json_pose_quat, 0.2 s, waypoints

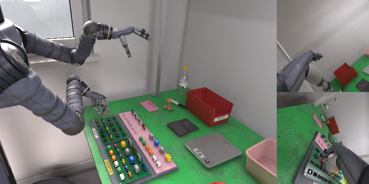R 416 59 820, 4 -44 -90, 98 -15 12, 0, tips 11 41 123, 24 53 126, 7 57 127, -10 43 56, -22 42 51. L 587 -26 1192, 64 -18 -74, -72 20 -67, 96, tips 15 12 123, 21 -106 124, 4 -106 125, -13 -107 122, -28 -104 102. Base. Camera 164 -823 1421, 42 78 -46, 89 -46 3
{"right": {"position": [0.416, 0.059, 0.820], "rotation": [0.187, 0.747, 0.625, -0.127], "gripper": 0.000, "thumb": [0.011, 0.041, 0.123], "index": [0.024, 0.053, 0.126], "middle": [0.007, 0.057, 0.127], "ring": [-0.010, 0.043, 0.056], "little": [-0.022, 0.042, 0.051]}, "left": {"position": [0.587, -0.026, 1.192], "rotation": [0.215, -0.563, 0.745, -0.287], "gripper": 0.096, "thumb": [0.015, 0.012, 0.123], "index": [0.021, -0.106, 0.124], "middle": [0.004, -0.106, 0.125], "ring": [-0.013, -0.107, 0.122], "little": [-0.028, -0.104, 0.102]}, "base": [0.000, 0.000, 0.000]}

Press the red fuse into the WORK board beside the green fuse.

{"right": {"position": [0.416, 0.059, 0.819], "thumb": [0.014, 0.055, 0.118], "index": [0.022, 0.046, 0.123], "middle": [0.006, 0.049, 0.123], "little": [-0.022, 0.042, 0.052]}, "left": {"position": [0.587, -0.026, 1.191]}}
